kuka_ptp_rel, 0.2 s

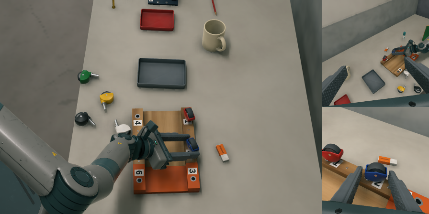R joints 43 70 -88 101 -22 -43 -66, 630 -537 55, 85 -18 -50, -21 -98 0, 58. L joints 74 28 -40 114 -97 77 9, 604 -13 538, 30 -78 -54, -93 -37 1, 128. Torso joints 834. Camera 52 -1121 1392, 36 46 -81, 81 -58 3

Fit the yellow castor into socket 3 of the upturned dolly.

R: PTP_REL {A1 2.12, A2 2.60, A3 0.40, A4 3.31, A5 3.29, A6 1.17, A7 -2.88}
